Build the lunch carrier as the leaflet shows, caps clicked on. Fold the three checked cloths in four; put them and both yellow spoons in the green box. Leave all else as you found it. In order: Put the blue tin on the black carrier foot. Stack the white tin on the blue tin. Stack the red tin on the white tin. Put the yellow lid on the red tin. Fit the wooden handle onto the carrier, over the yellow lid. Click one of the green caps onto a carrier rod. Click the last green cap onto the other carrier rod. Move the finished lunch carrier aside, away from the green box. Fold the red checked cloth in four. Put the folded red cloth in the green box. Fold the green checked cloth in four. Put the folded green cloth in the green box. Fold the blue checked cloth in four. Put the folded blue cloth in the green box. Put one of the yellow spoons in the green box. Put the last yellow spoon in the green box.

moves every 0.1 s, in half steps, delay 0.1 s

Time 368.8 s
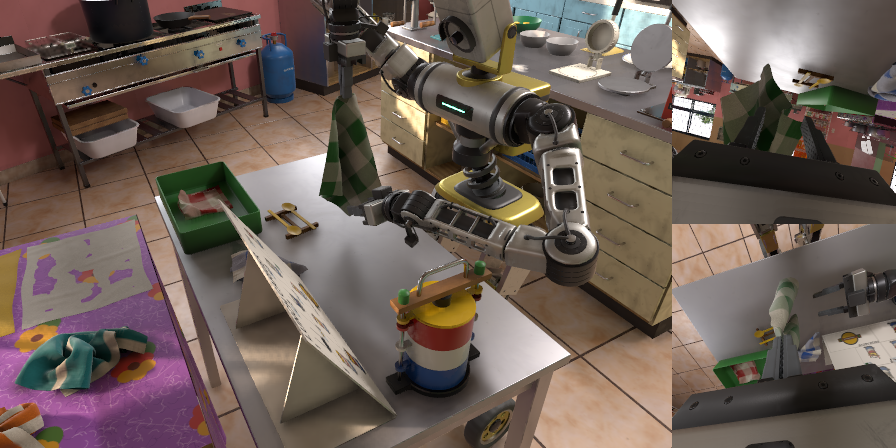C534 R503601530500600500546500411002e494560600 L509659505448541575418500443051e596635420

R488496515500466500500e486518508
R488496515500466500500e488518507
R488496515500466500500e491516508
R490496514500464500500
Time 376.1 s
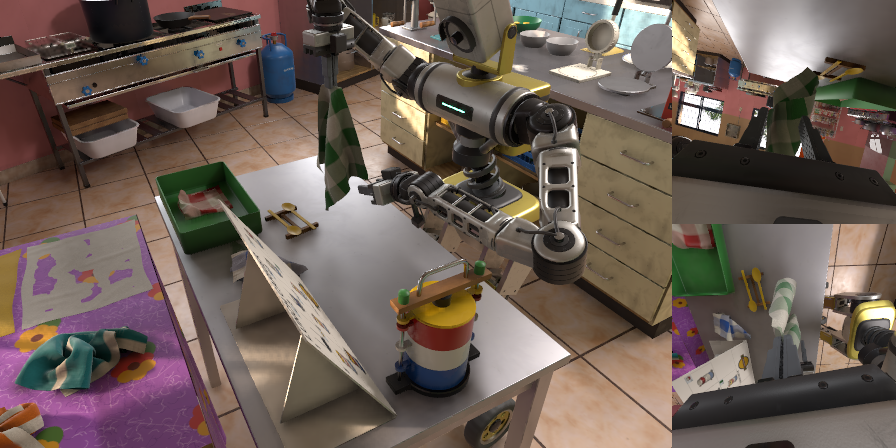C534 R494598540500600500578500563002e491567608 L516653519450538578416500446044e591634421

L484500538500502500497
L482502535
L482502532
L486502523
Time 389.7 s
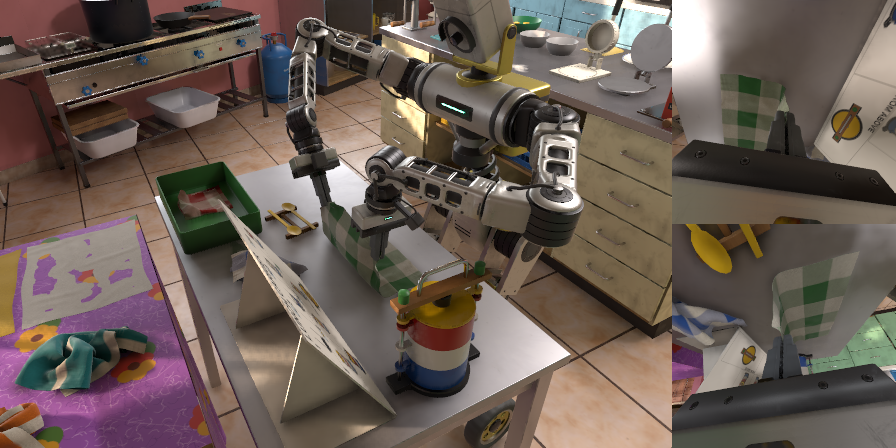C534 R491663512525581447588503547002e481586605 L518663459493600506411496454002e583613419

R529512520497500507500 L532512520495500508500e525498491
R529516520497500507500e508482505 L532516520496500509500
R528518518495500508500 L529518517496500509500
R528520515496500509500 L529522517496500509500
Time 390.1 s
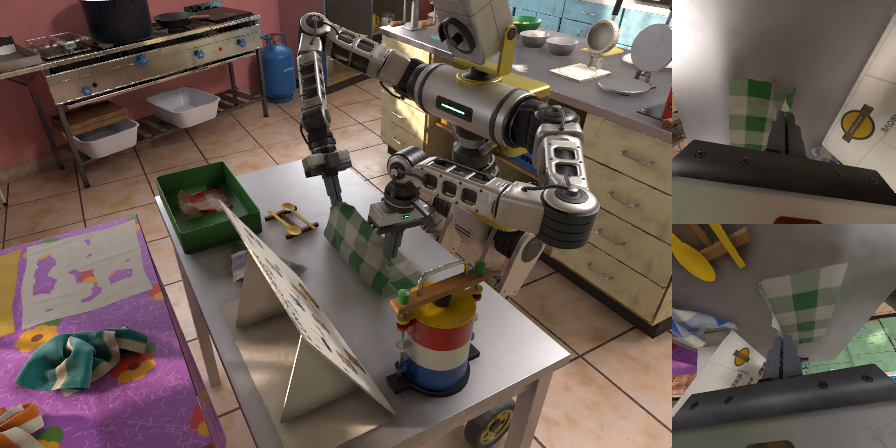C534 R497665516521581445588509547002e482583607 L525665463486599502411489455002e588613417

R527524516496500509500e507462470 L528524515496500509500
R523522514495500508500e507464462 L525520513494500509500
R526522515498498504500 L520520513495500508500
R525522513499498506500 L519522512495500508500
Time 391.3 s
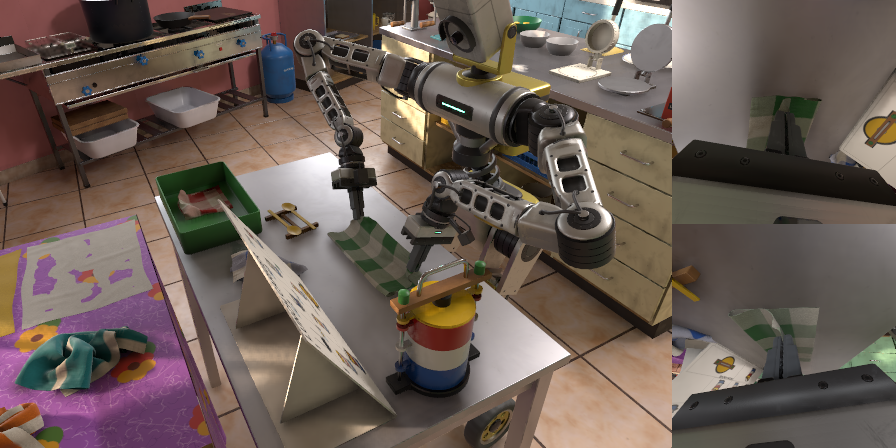C534 R510682523509579439585526546002e479594608 L538682471468594493416468457002e598622416

R507512503e495490473 L505514504499500503500
R506508501e495494484 L504508502
Re497498492 L503504501498500501500
hold
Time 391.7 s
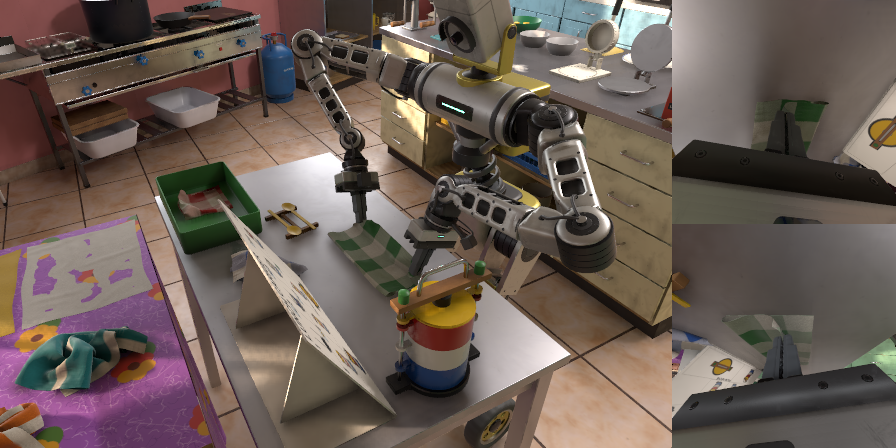C534 R511684524508578438585528546002e478593603 L539684471466594492416466457002e599624417

hold
R494492499 L496492498502500499500
R491484496502500499500 L491482496502500496500
R486474492502500496500 L483472492503500493500
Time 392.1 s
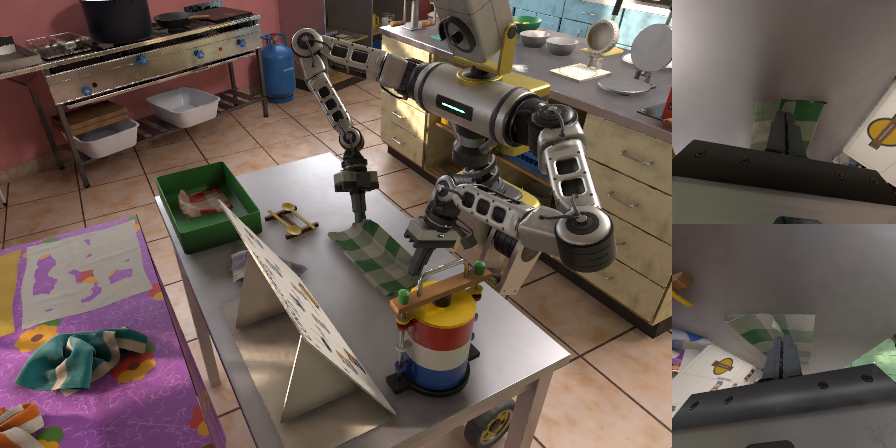C534 R511683524508578438585527546002e478592603 L539683471467594493416467457002e599624417

R481464488503500493500 L479464489505500492500
R477460486505500492500 L475460487505500492500
R476462484505500492500 L472462485504500491500
R473464484505500492500 L471464483505500490500
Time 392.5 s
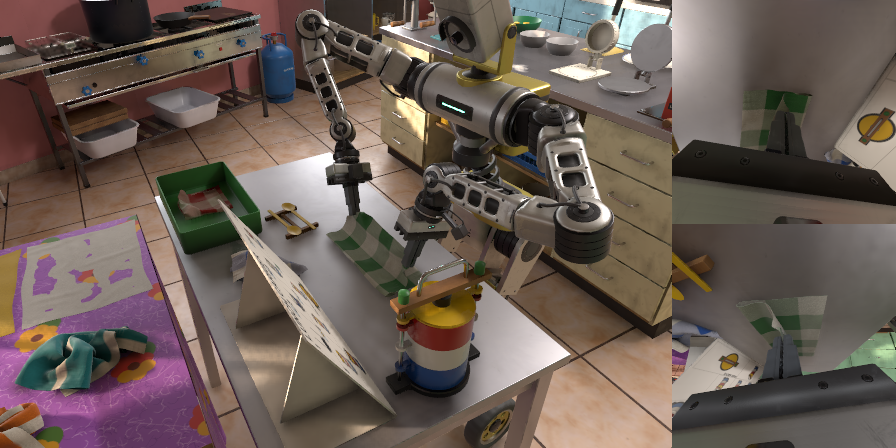C534 R506675521512579440586522546002e481580599 L534675469472596495414473456002e596619416

R473466486505500492500 L469464484505500490500
R475470487503500493500 L472470485505500492500
R478476488503500493500 L475478487505500492500
R481484488503500493500e507486493 L476484489505500492500
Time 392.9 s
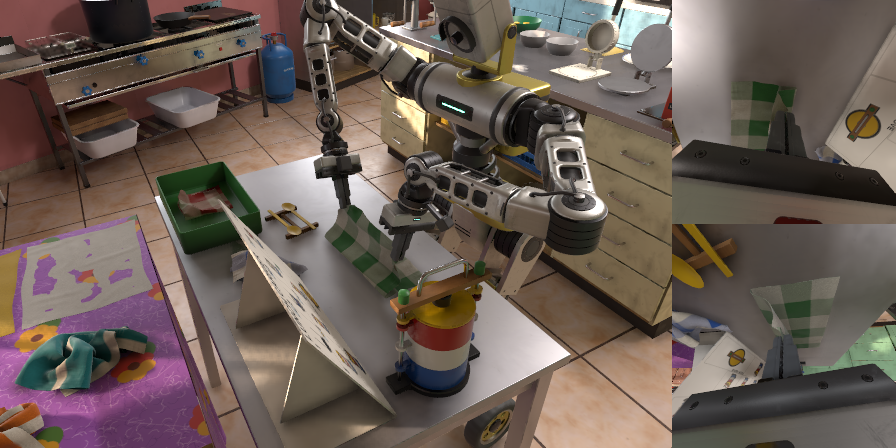C534 R501668518516580443587516547002e487567593 L527669465480598499413481455002e592615417

R482494490 L476494489
R485506495 L483504492
R498516501 L496516498
R513522506499500503500 L509522504498500504500
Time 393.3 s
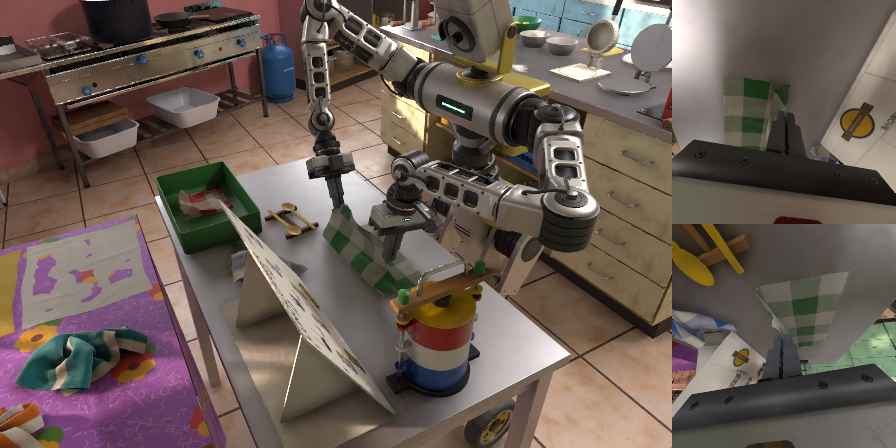C534 R497668517519580444587513547002e487566592 L523668463482598501412484455002e589614417

R520524509496500505500 L520526509497500507500
R524526511496500505500 L525526513497500507500
R523526514497500507500 L525526513497500507500
R523526514497500507500 L522526512495500508500
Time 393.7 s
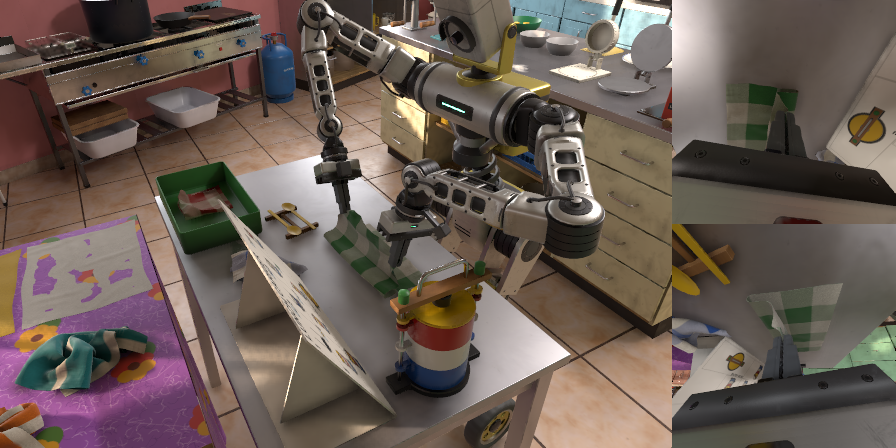C534 R502674519516580442587517547002e484571593 L528674465478598499413480455002e592617417

R524526511497500507500 L522526512495500508500
R524526511499500506500 L522526512497500507500
R522524512499500506500 L524524511497500507500
R521524511496500505500 L522524512497500507500
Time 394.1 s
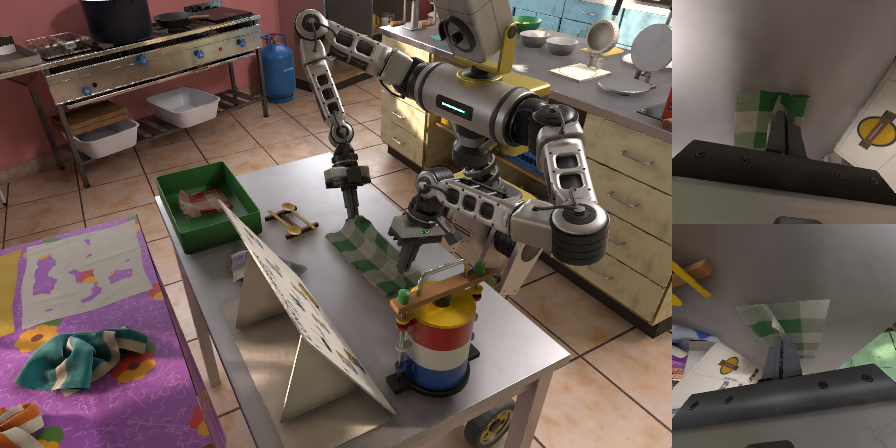C534 R507679521512580441586521546002e481578594 L532679468473596496414474456002e595620417

R519524512496500505500 L521522511497500507500
R518520510498500504500 L518520510496500505500
R514514508498500504500 L514516508498500504500
R509510504 L509510504498500504500
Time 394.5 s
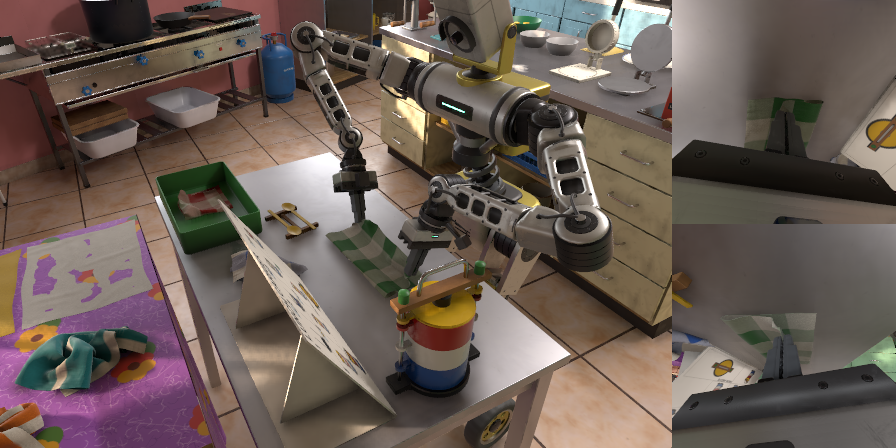C534 R511684523509579439585525546002e478586596 L537684470468595493415469457002e598624417

hold
L500500500
hold
hold
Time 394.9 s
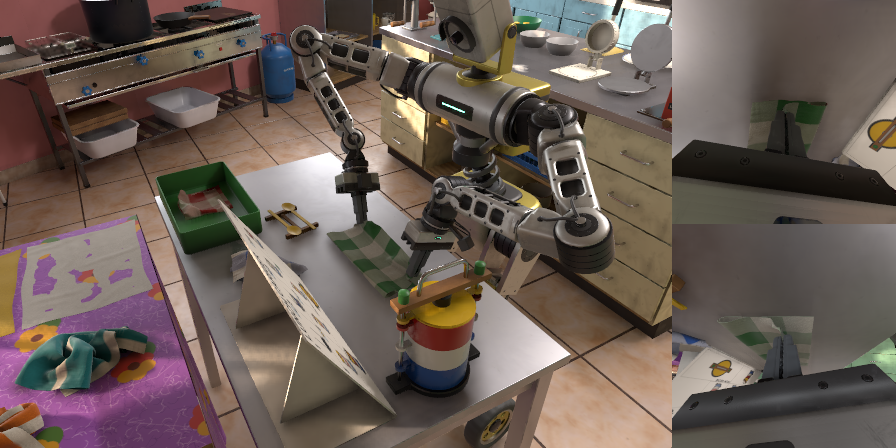C534 R512685524509578438585526546002e478588596 L537685471467594493416467457002e599625417

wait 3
R501500502
L500502500
R501502502502500499500 L504504502501500497500
R505506504504500495500 L510506505504500495500
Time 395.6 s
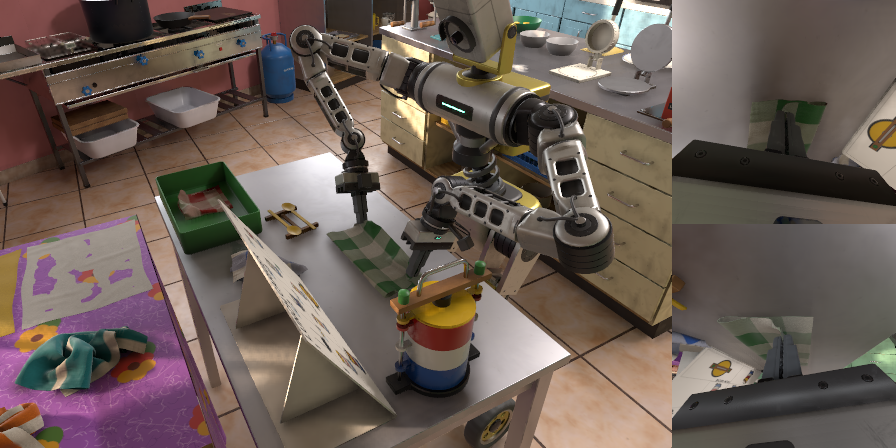C534 R512685524509578438585526546002e478588596 L537685470467594493416467457002e598625417

R508508505505500490500 L514510508505500492500
R510508505506502487510 L517512508505500490510
R509506504505502490507 L513510506504500491507
R507504503505500492500 L509504504503500493504
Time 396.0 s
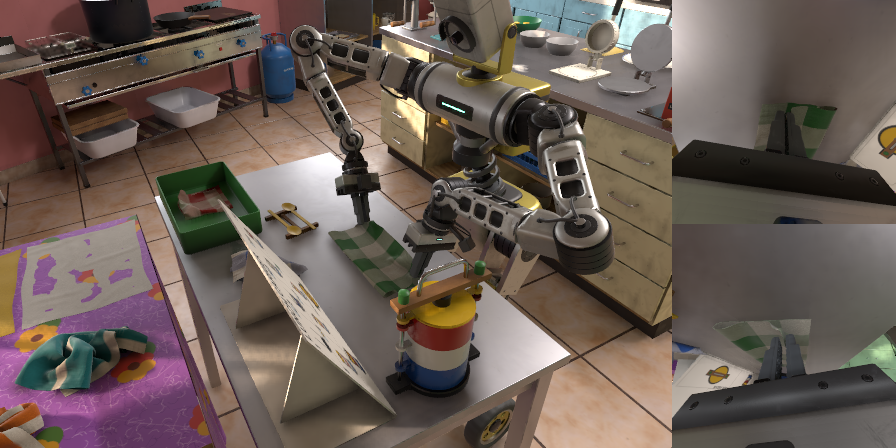C534 R513686525514580441587519546012e477588595 L540687472473596496414474456010e598626417

R505502504504498495507 L507502503502500496500
R505502504502500496509 L505500504502500496500
R509502504503500493500 L509502506505500492500
R513500506505500490500 L511502507506500491503
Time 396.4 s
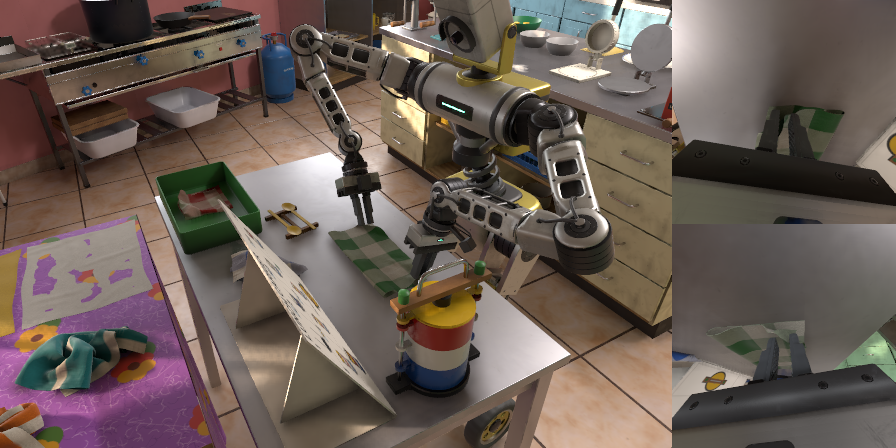C534 R515687525517581443588514546017e477587594 L542687473477597498413478455014e598626417

R514500508507500489500 L517502508505500490500
R517502508508500486500 L520500509504500488500
R517502508508500486500 L518500510507500489500
R515500509508500486500 L515500509507500489500e496490498
